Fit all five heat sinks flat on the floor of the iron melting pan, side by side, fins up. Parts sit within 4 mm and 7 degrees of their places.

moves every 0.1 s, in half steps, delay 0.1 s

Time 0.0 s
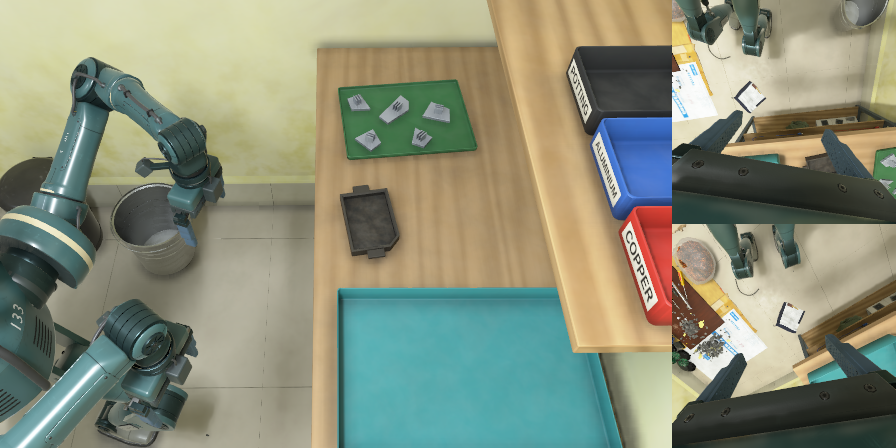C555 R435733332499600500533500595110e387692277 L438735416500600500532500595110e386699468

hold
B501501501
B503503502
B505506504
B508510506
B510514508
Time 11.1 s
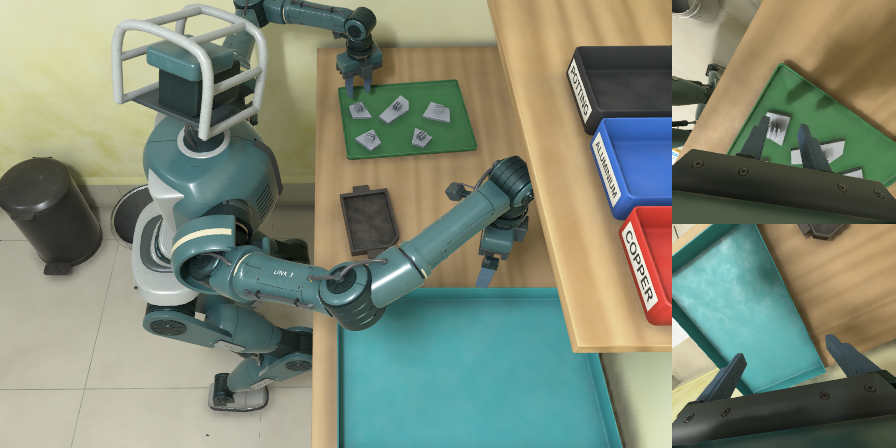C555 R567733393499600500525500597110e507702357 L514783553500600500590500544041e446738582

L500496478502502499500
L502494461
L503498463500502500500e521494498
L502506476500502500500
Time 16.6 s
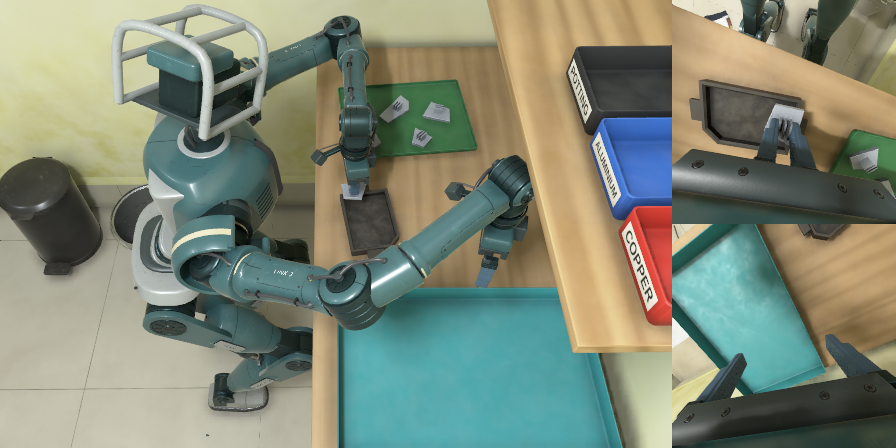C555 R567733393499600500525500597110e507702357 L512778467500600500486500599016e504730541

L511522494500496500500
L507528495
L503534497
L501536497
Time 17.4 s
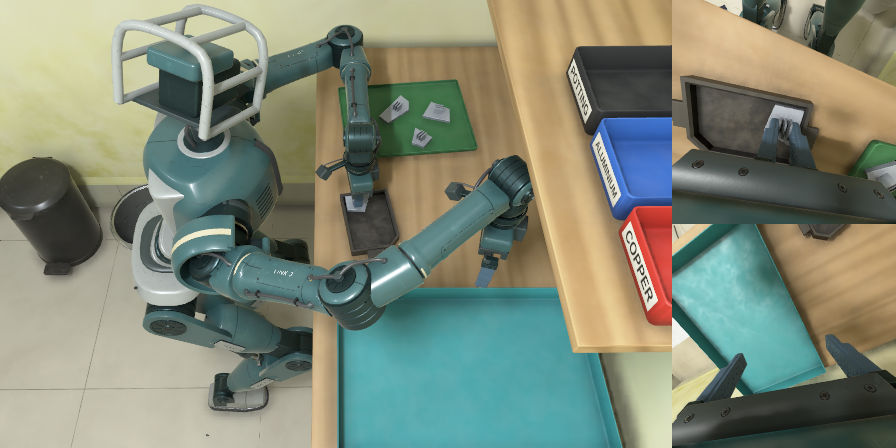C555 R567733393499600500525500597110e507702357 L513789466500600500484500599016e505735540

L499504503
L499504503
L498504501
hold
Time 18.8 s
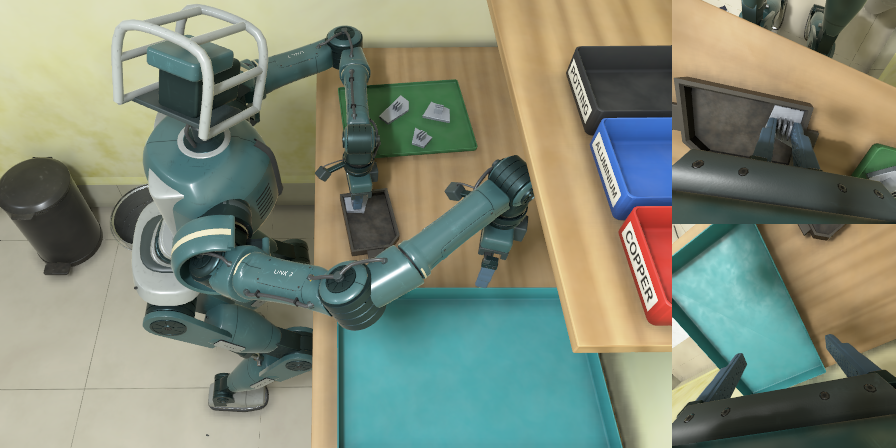C555 R567733393499600500525500597110e507702357 L513788466500600499484501599022e504735541

L510456520502524499500
L515462535500542500500
L520474546500556500500
L521488550500564500525
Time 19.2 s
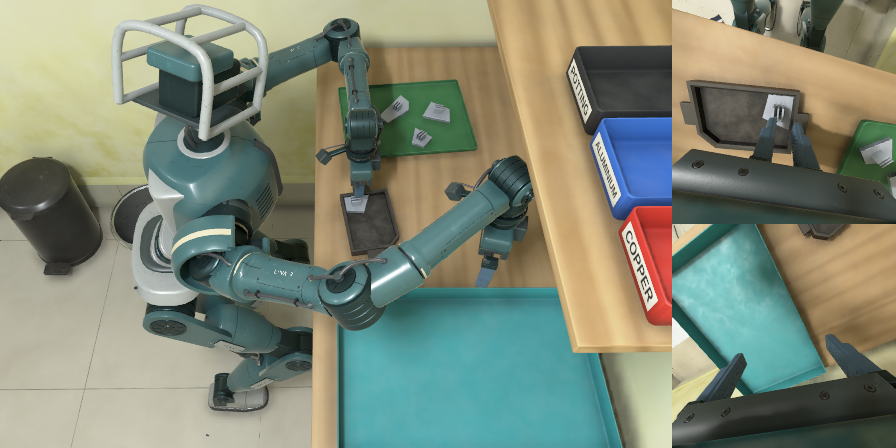C555 R567733393499600500525500597110e507702357 L515781470500600499500501600022e503732544

L523494553500566500500e473498536
L523498553500566500500
L521500554500568500500
L519500555502568499500
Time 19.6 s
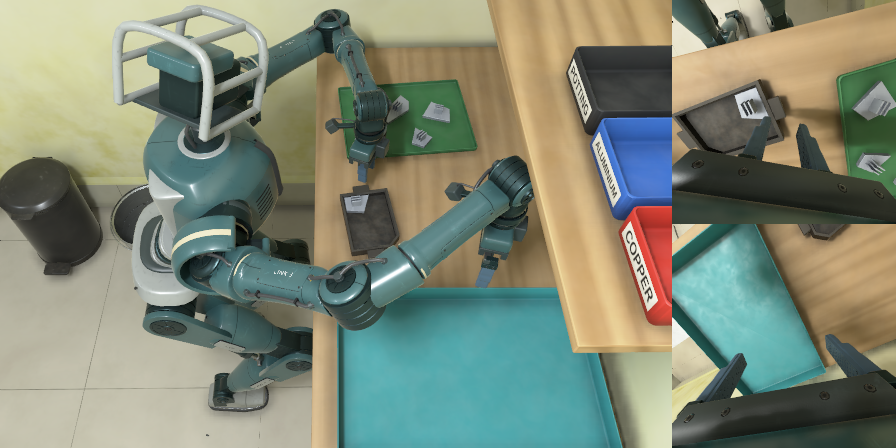C555 R567733393499600500525500597110e507702357 L520779482499600499551501586046e496733554

L515500556502568499500
L511500556500568500500
L507500557500568500500
L503500559501566497500e460502536
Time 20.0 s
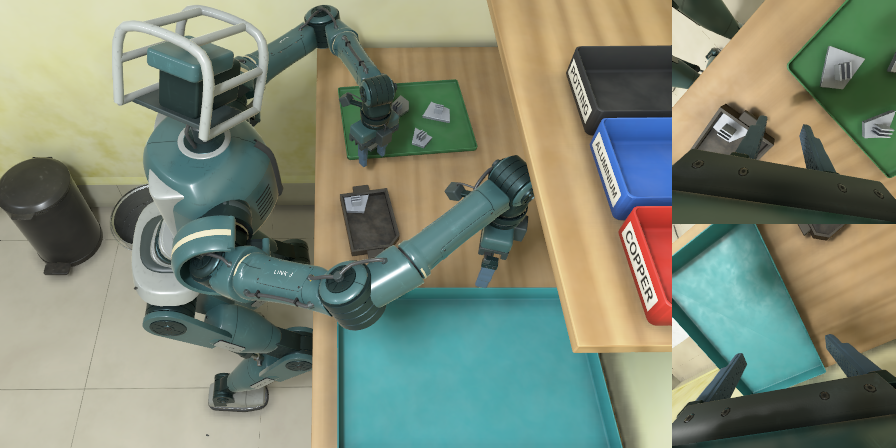C555 R567733393499600500525500597110e507702357 L523779494499600500586501552047e489735562

L499500558501566497500e461500532
L498502556500568500500e459504533
L498504556500568500500e458506531
L497504555500562500500e461502526
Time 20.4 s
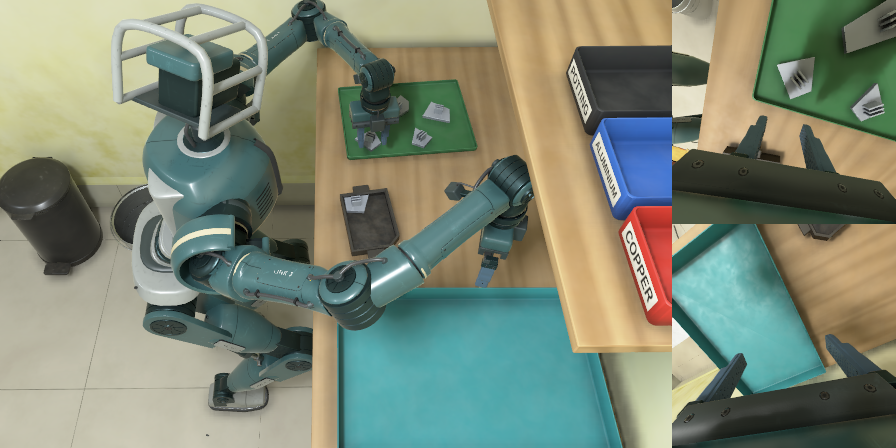C555 R567733393499600500525500597110e507702357 L522779507499600500600501505047e480736569

L496506546502554499500
L499508537502544499500
L499510530500536500500
L500514522500526500500
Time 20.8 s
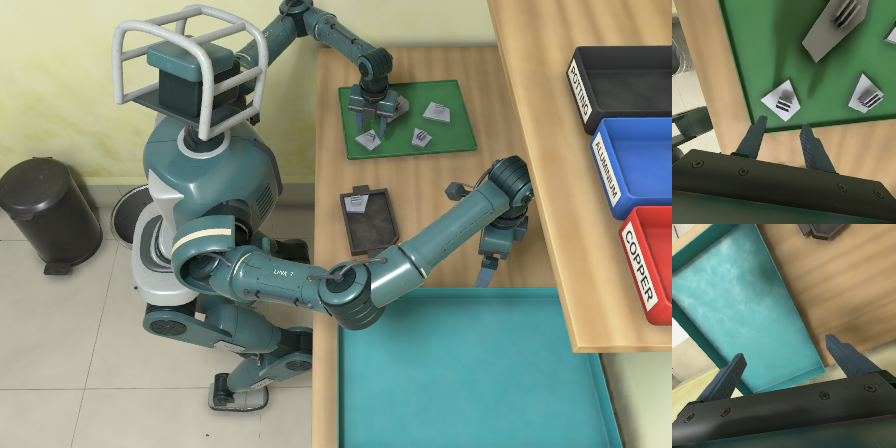C555 R567733393499600500525500597110e507702357 L522780516500600500595500469047e474737573

L499516513500516500500
L500512506500508500500
hold
hold
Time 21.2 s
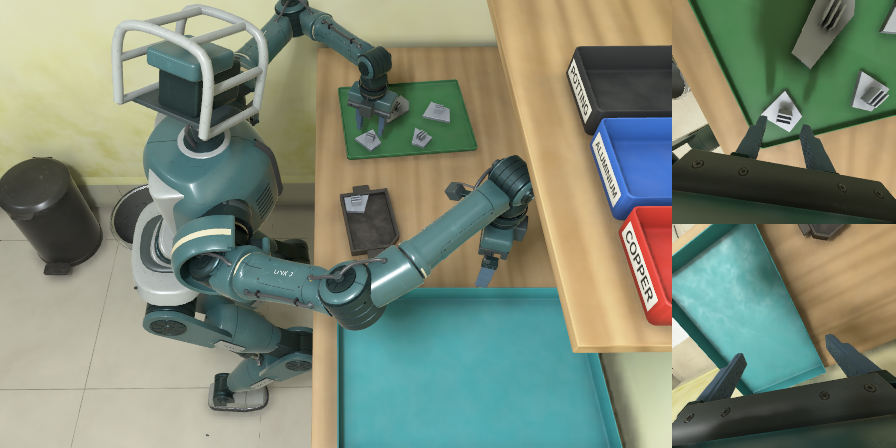C555 R567733393499600500525500597110e507702357 L522783519500600500591500459047e472738574

hold
L500514500
L499526503500502500500
L499532503
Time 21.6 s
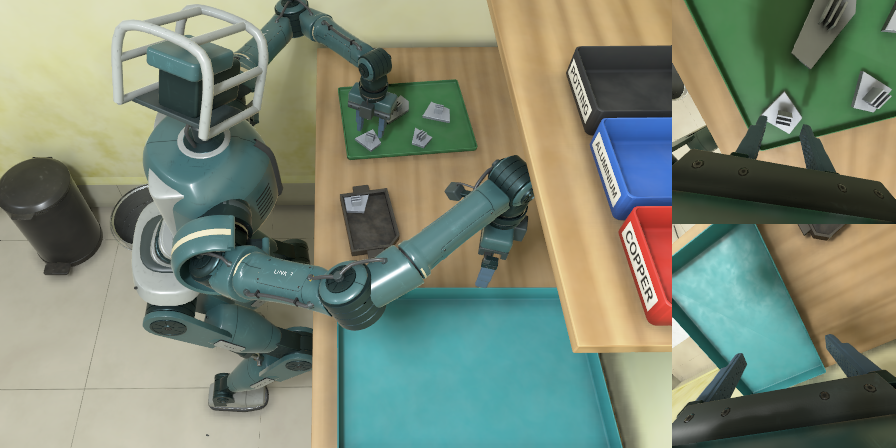C555 R567733393499600500525500597110e507702357 L522786519500600500591501458047e472739574

L500528500
L500524500
L500518500
hold
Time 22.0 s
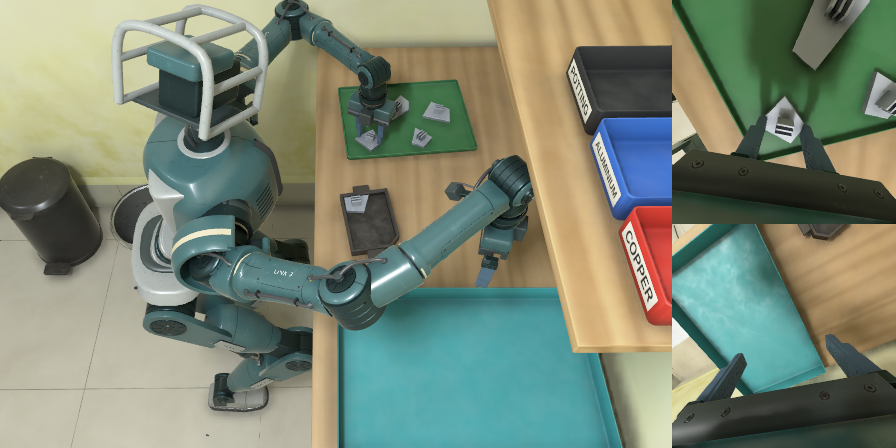C555 R567733393499600500525500597110e507702357 L522791519500600500591501458047e472741574

hold
hold
L500500500500500500460
L500500500500500500460
L500500500500500500460
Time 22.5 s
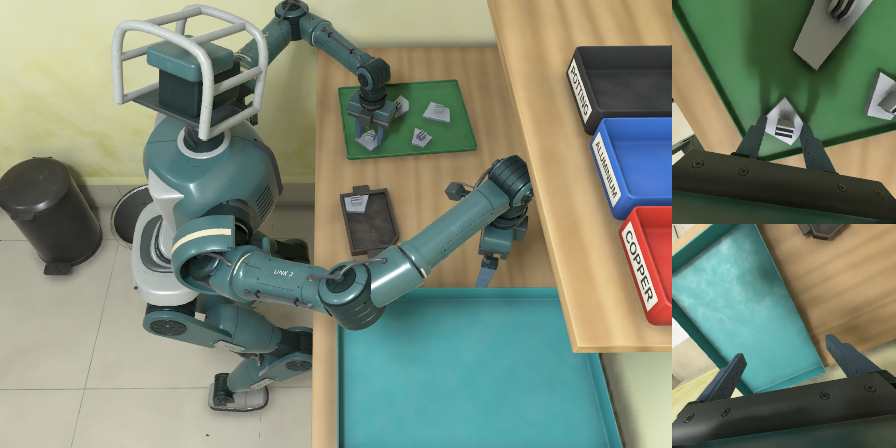C555 R567733393499600500525500597110e507702357 L522791519500600500591501458043e472741574

L500500500500500500467
hold
hold
hold
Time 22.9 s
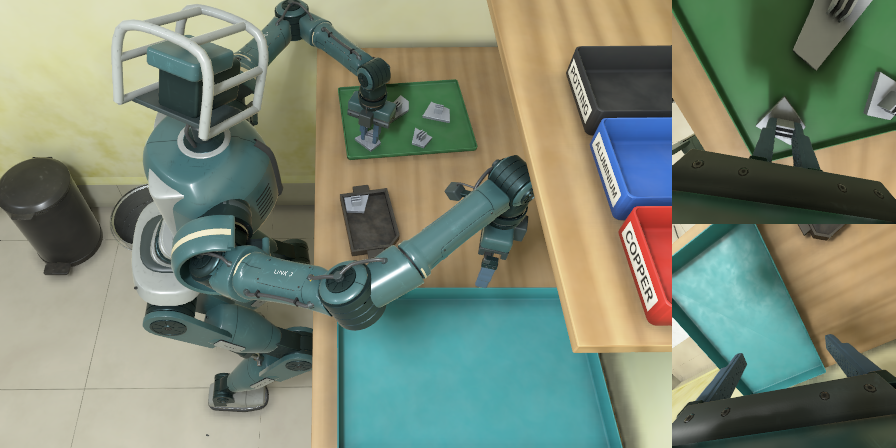C555 R567733393499600500525500597110e507702357 L522791519500600500591500458022e472741574

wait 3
L500482500
L500462500500498500500
L501444491500486500500
L503438480500472500500
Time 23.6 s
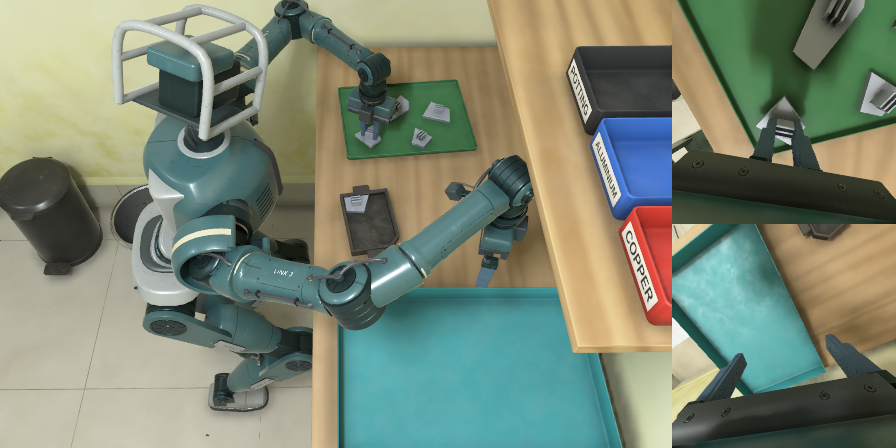C555 R567733393499600500525500597110e507702357 L522784518500600500592500462022e472739574

L502448467500456500500
L503464458500442500500e535476478
L504476454500438500500
L504484454500436500500
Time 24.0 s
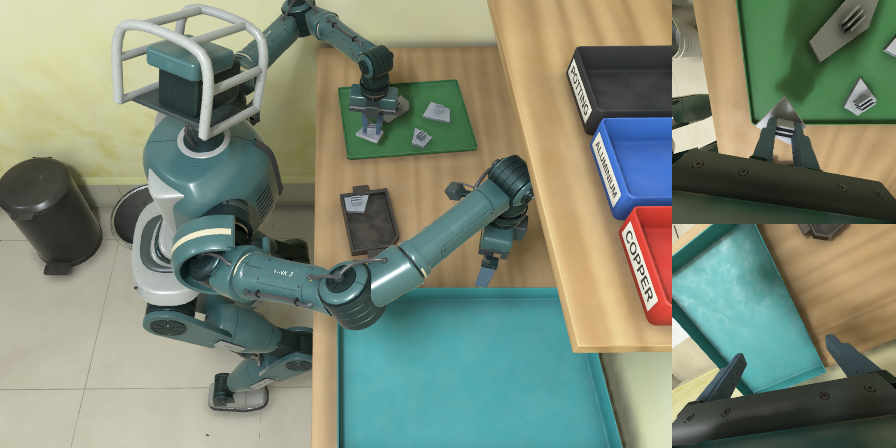C555 R567733393499600500525500597110e507702357 L522776511500600500600500494022e477736571

L502490454501436502500
L502492454500436500500
L504494454500436500500
L504496454498436501500
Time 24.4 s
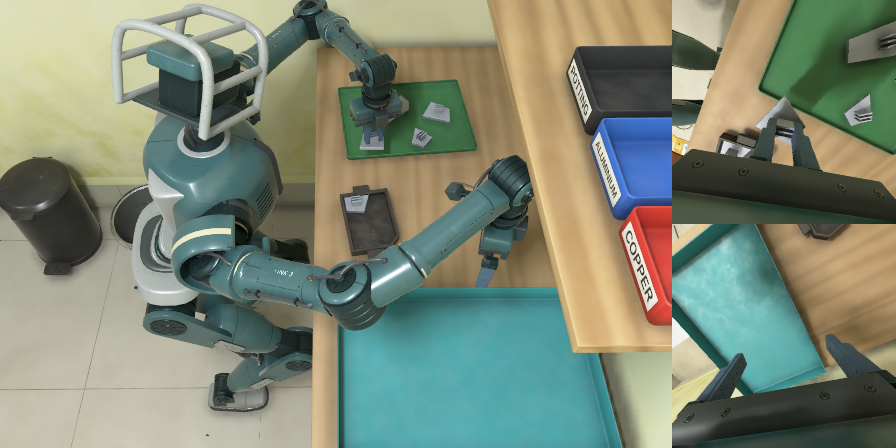C555 R567733393499600500525500597110e507702357 L523774500500600501590500544022e486733564

L504498454498436501500
L504498454500436500500e528484472
L504498454500436500500
L504500454500436500500
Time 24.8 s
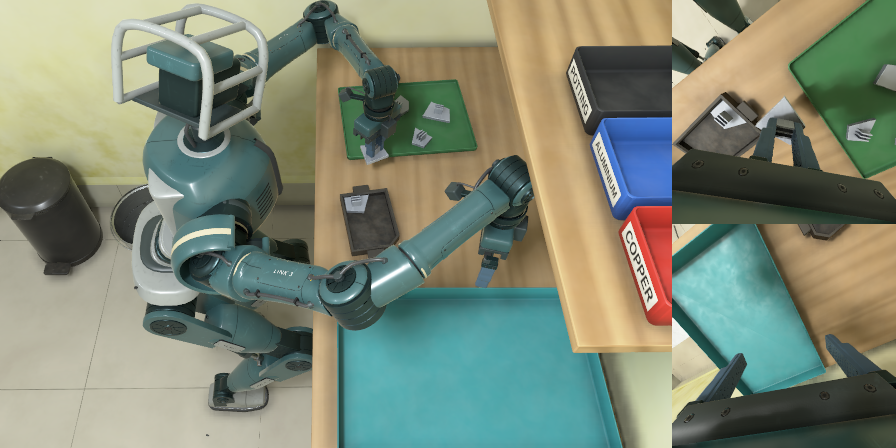C555 R567733393499600500525500597110e507702357 L524773490500600500560500580022e493730557

L504502454498436501500
L502502454500436500500
L502504454500436500500
L504506454500436500500
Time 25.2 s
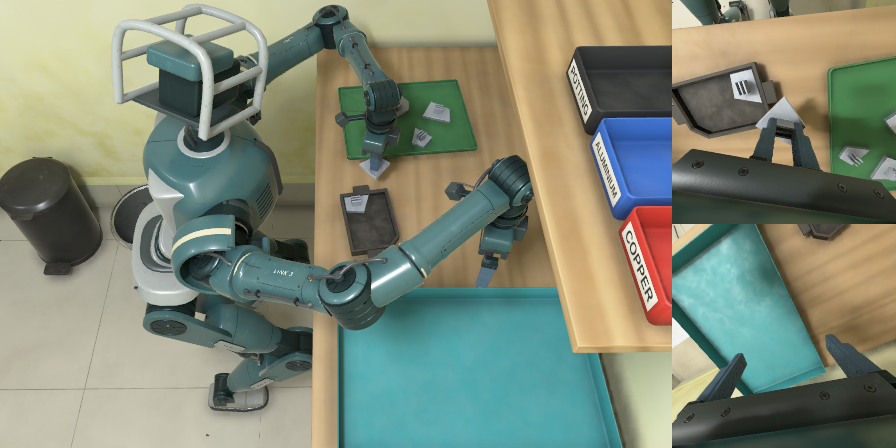C555 R567733393499600500525500597110e507702357 L524774480500600500517500598022e499729550

L504508455498436501500
L504508455500436500500
L502512461500444500500
L502514465499452498500e515492471
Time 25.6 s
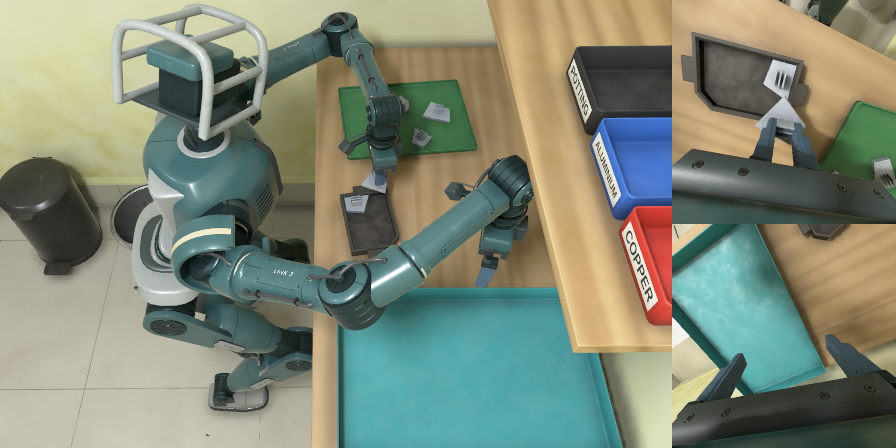C555 R567733393499600500525500597110e507702357 L525776471500600500473500596022e503729542

L502518471499462498500
L502518478500470500500
L501520487498482501500
L500516494498490501500
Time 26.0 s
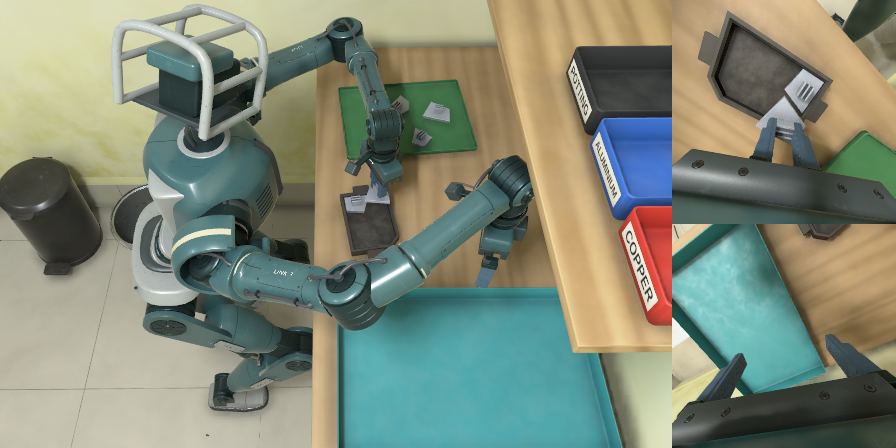C555 R567733393499600500525500597110e507702357 L526780466500600500452500588022e505729539

L499510498
hold
hold
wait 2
L499510503
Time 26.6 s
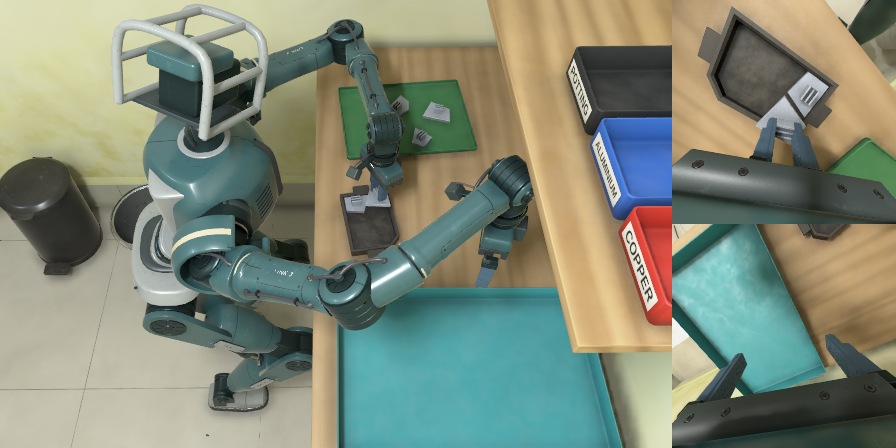C555 R567733393499600500525500597110e507702357 L526782466500600499451501587022e505730539

L499522503
L499528503
L500526500
L500522500
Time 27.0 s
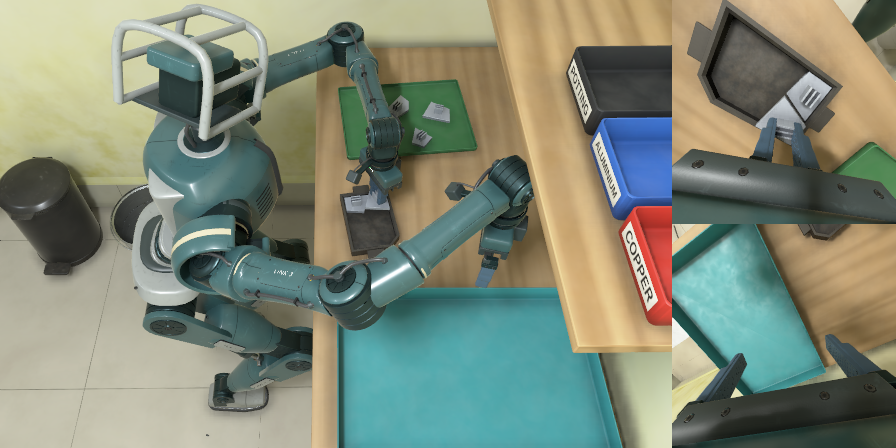C555 R567733393499600500525500597110e507702357 L526787467500600500451500587022e505733539

L500516500
L501510502
L501506502
L500504504
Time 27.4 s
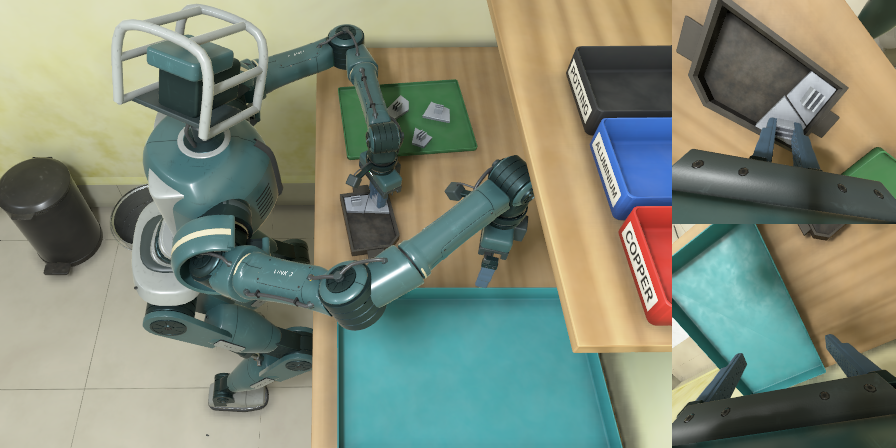C555 R567733393499600500525500597110e507702357 L526789467500600499451500587022e505734539

L500502504
L499504503
L500504500
hold
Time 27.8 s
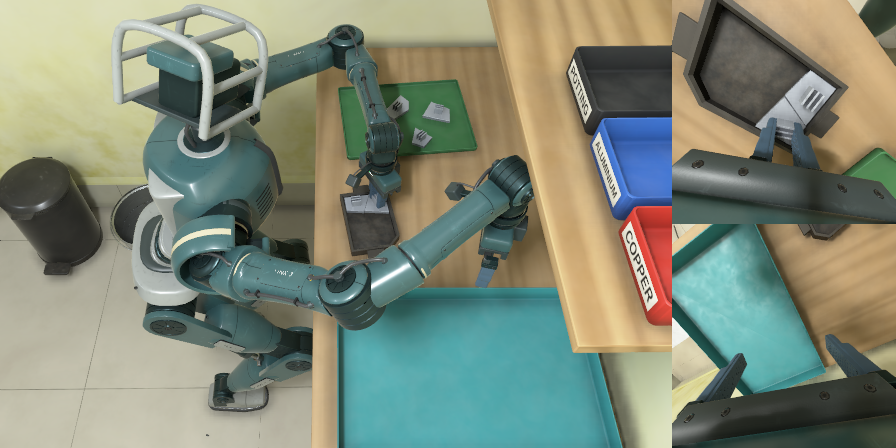C555 R567733393499600500525500597110e507702357 L525790467500600500451500587022e505735540

hold
L500502500
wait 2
L500502500500500500510
L500502500500500500506
hold
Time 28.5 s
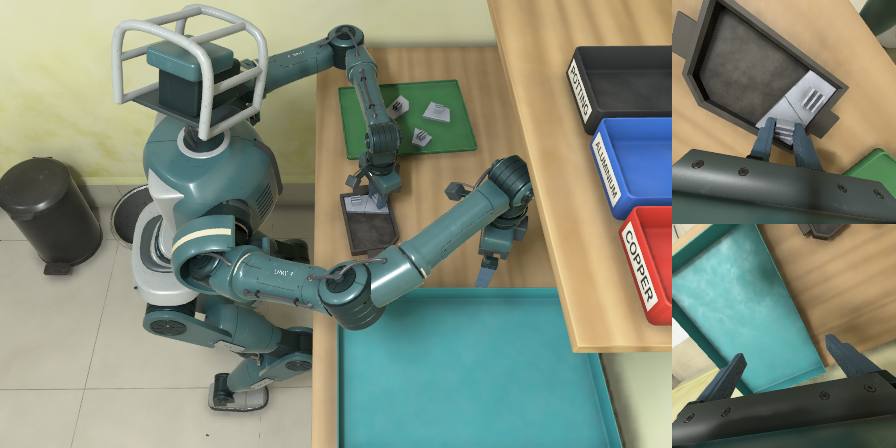C555 R567733393499600500525500597110e507702357 L526790467500600500451500587030e505735540

hold
L500492500
L500476500
L505458509500502500500
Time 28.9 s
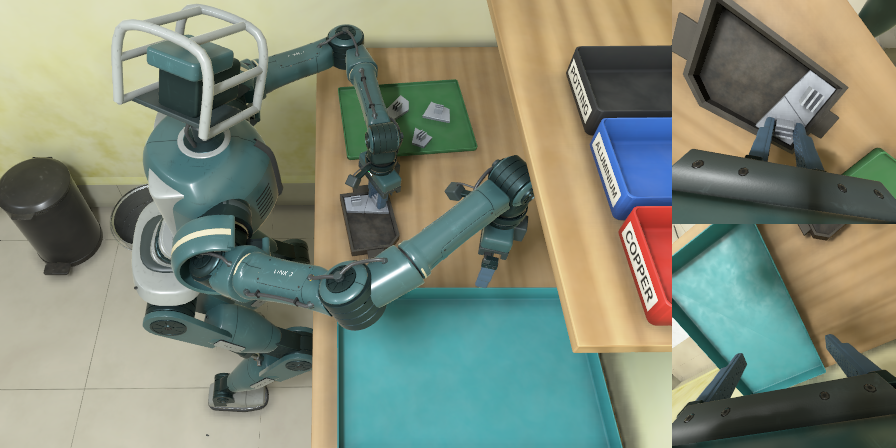C555 R567733393499600500525500597110e507702357 L525788467500600500451500587028e505734540

L513446523500506500500
L526448546500514500500
L540460572500522500500
L552474591500526500513e467490549
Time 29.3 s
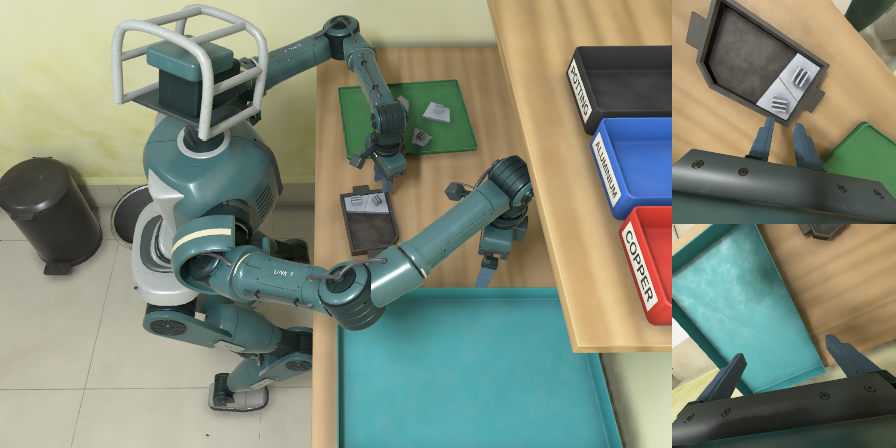C555 R567733393499600500525500597110e507702357 L531778477500600500459501591028e502730546

L554486597500528500500
L555492599502530499500
L557498598502530499500
L557498598500530500500
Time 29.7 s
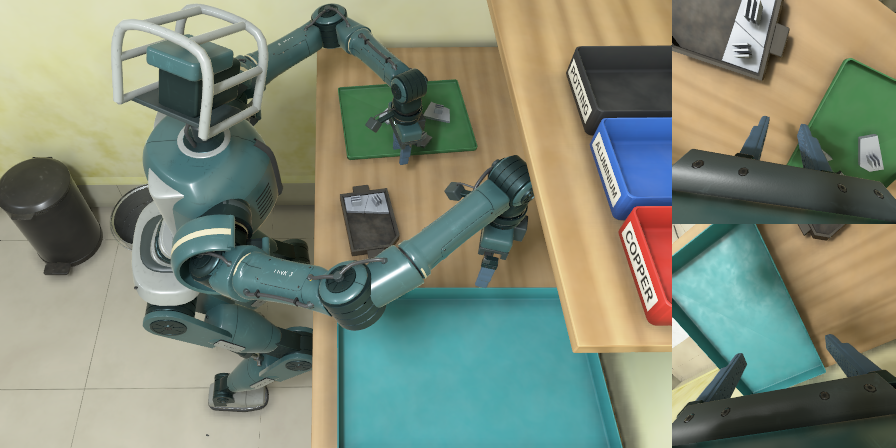C555 R567733393499600500525500597110e507702357 L542776497500600500479500598041e495730555

L557500598500530500500
L557500598501530497500
L557502598501530497500e491496510
L555504599502528499500
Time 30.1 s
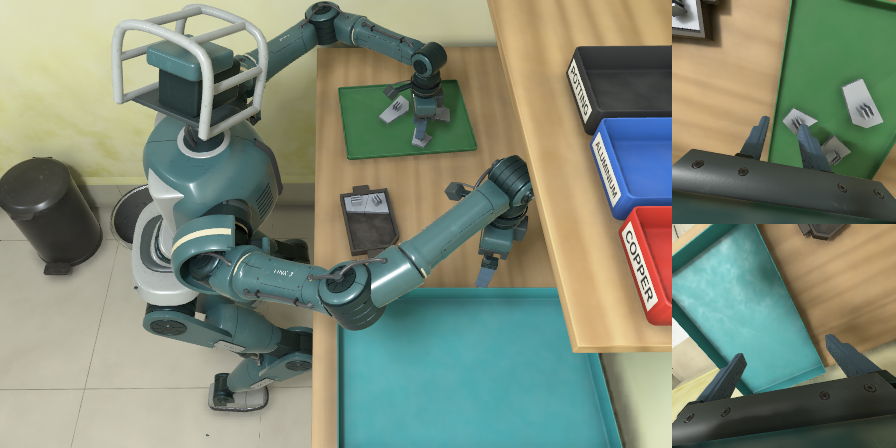C555 R567733393499600500525500597110e507702357 L553776516500600499498501600041e492732558

L556506596502528499500
L553512589499528498500
L547516578499524498500
L537520563502520499500
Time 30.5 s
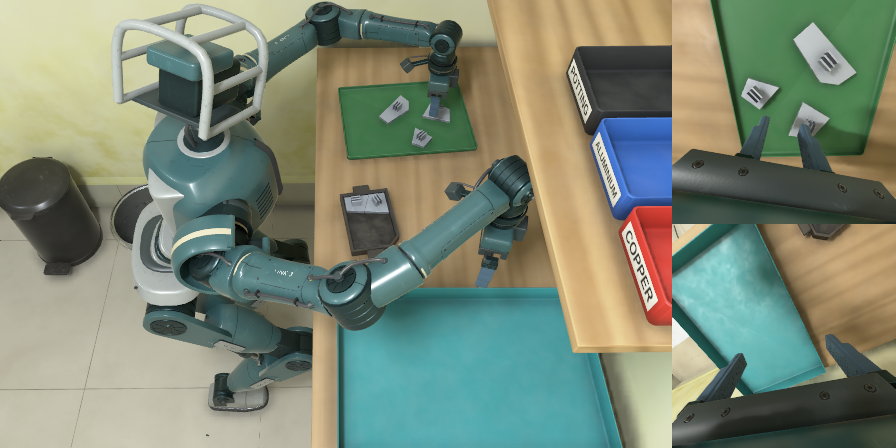C555 R567733393499600500525500597110e507702357 L565778538500600499519501598041e493732557

L528522545502514499500
L519522527501510497500
L510520515
L504514505
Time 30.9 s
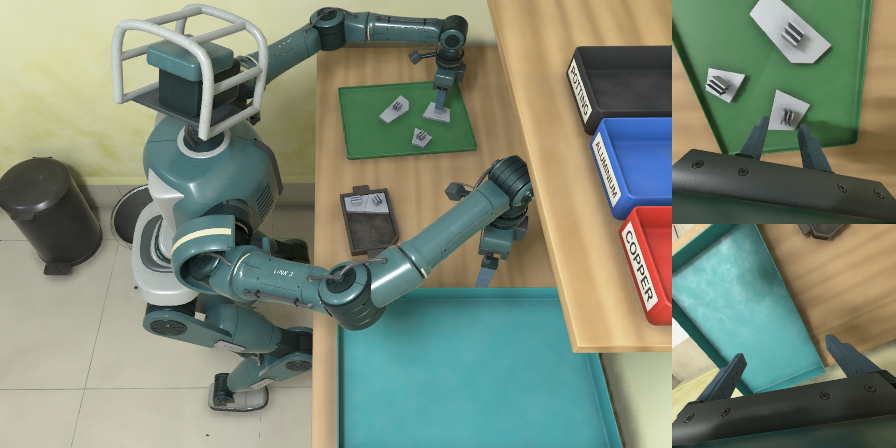C555 R567733393499600500525500597110e507702357 L569783545500600499527501596041e495734555

hold
hold
hold
L499512503
L499526503
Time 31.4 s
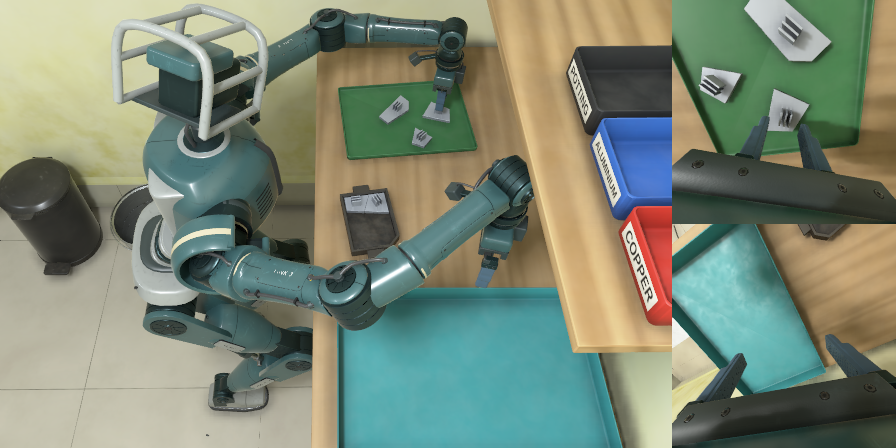C555 R567733393499600500525500597110e507702357 L569783545500600500527500596041e495735556

L499532503
L500528500
L500524500
L500518500
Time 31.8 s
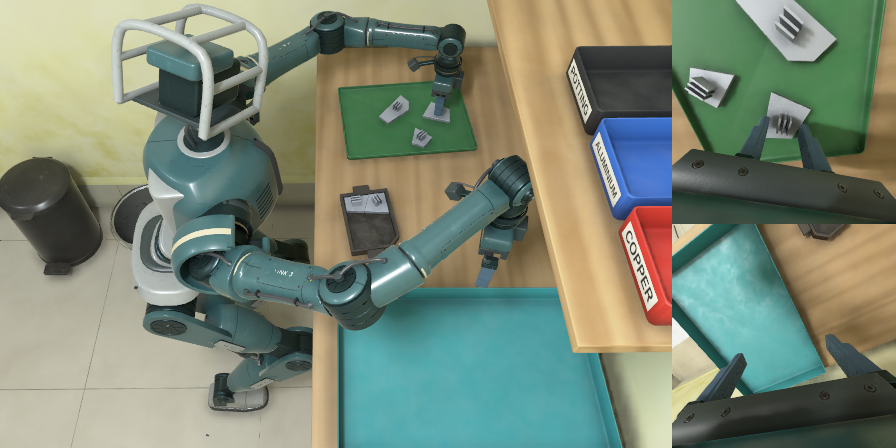C555 R567733393499600500525500597110e507702357 L569790545500600500527500596041e494738556

L500510500
hold
hold
L500500500500500500460
hold
